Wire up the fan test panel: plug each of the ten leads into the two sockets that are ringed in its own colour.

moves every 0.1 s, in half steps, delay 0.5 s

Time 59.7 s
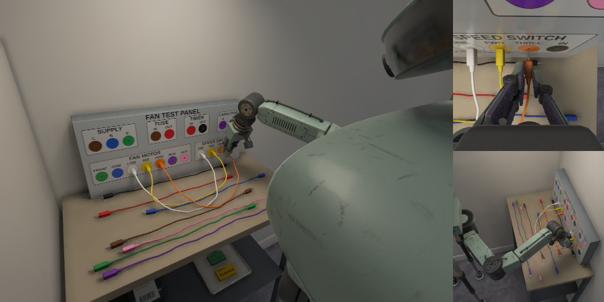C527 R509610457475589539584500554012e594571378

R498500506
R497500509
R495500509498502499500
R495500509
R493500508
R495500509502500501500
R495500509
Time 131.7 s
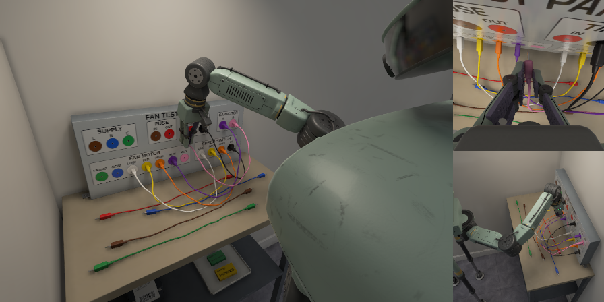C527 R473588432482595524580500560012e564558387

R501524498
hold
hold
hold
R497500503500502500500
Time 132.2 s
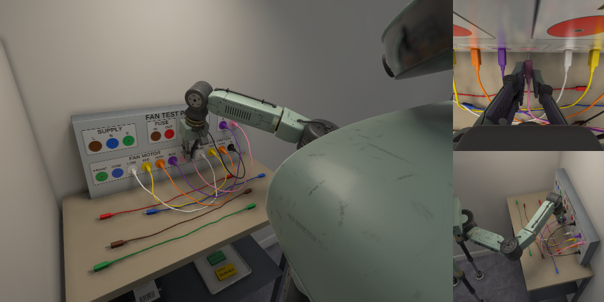C527 R474607435484595525584500554012e567566389

R495500507
R495500509500502500500
R495498509500502500500
R495498509
R495500509
R493500508
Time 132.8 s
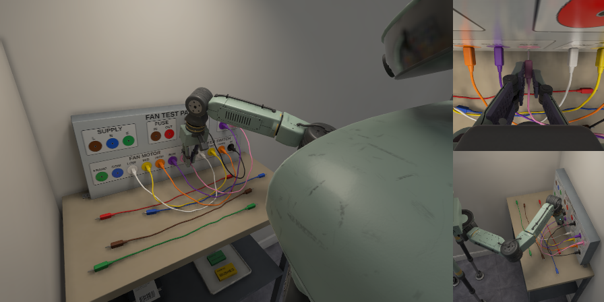C527 R474610435484595525584500554012e567567390

R492500510504500501500
R492500510
R494500511505500504500
R492502512
R491502514507500505500
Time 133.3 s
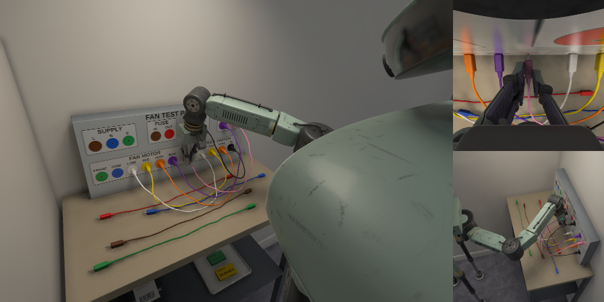C527 R472610437485596525585500552012e565568390

R492502512507500505500
R491502514506500506500
R490502516506500506500
hold
R492502512503500503500
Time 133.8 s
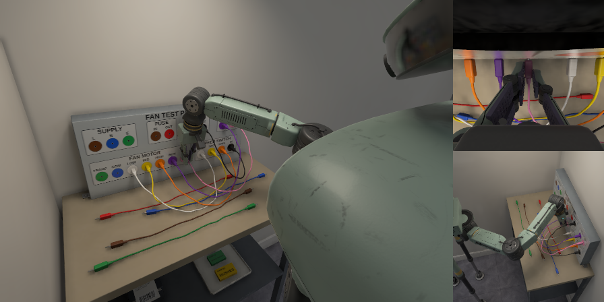C527 R471610439484595526585500552012e564568390

R495502509502500501500
R496500505498500499500e494494500
R500500500496500499500e492488499
R500498500496502499500e494494500
hold
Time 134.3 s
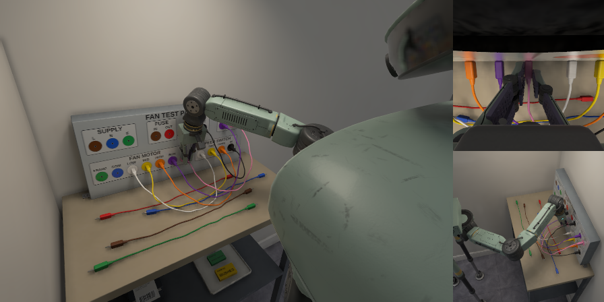C527 R471610439483594528585500553012e564569390

R501500498
hold
R501500498500500500510
hold
hold
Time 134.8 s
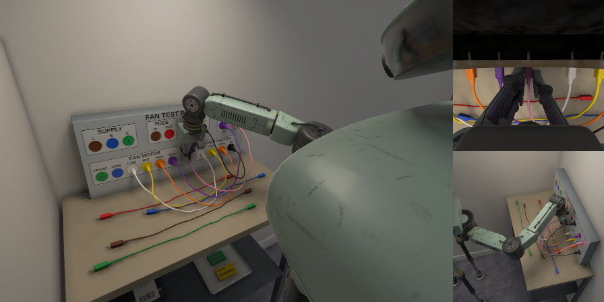C527 R471610440484595526585500552012e563567390

R500500500
hold
R500482500
R500458500
R500424500e486462493
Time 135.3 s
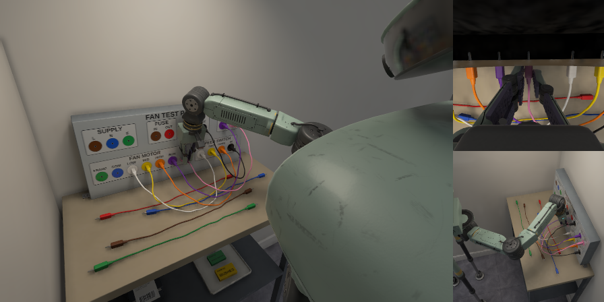C527 R471610439484595526585500552017e563568390

R498400499500498500500e479450488
R493404491500494500500e476456489
R481436481500488500500e477472494
R463474461501472498500e481490500
R442510437501454498500e480512508
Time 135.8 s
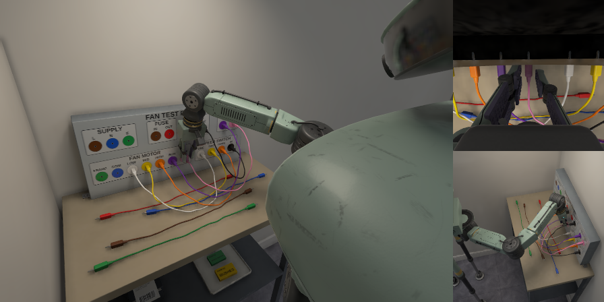C527 R471606439484595526585500552022e563566390

R428532422500442500500e478528514
R422540415498436499500e469532515
R421538413498436499500e461532514
R421538413500436500500e453532513
R422540413499434502500e449534512
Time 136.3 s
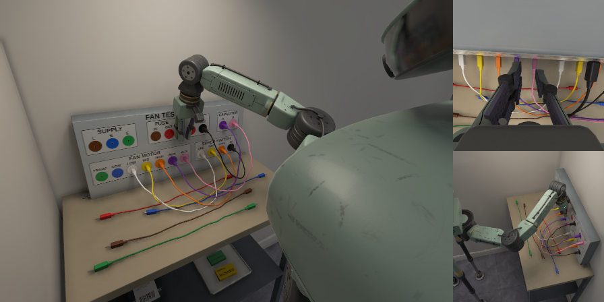C527 R467587435482595524579500561022e558557388

R424544414499434502500e444536510
R426548417500436500500e436538507
R426554417500436500500e433538504
R433562425498438499500
R440572430498438499500
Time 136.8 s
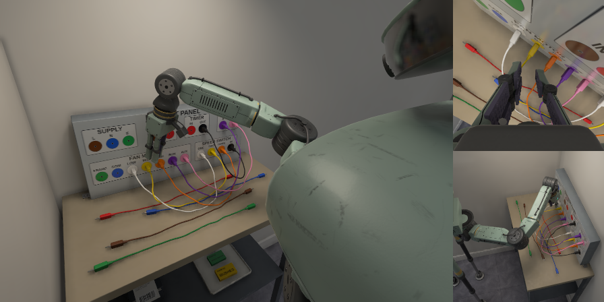C527 R447597413473596510534500594022e548565392

R455570448500450500500
R475556470501468503500
R488532485499484502500e492514499
R497512497e500504500
R500502500500500500500
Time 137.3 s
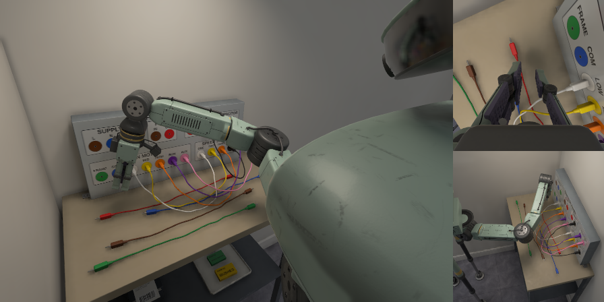C527 R427610391472596493476500597022e532575393

hold
hold
R500508500
R500522500500502500500
R499528502
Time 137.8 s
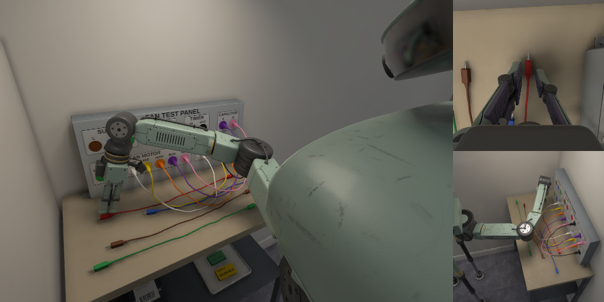C527 R420622383475596485451500587022e524582393

R499526502
R500518500
R500512500
hold
hold
